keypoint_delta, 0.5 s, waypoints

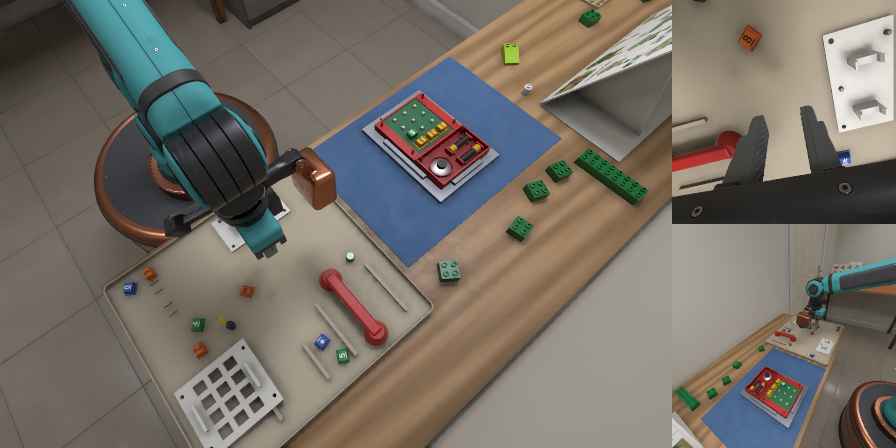R -132 553 232, 1 100 1, -59 0 81, 30. Camera 646, -3 91 42, 100 3 0

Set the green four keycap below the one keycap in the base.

R391510396469500488527500508
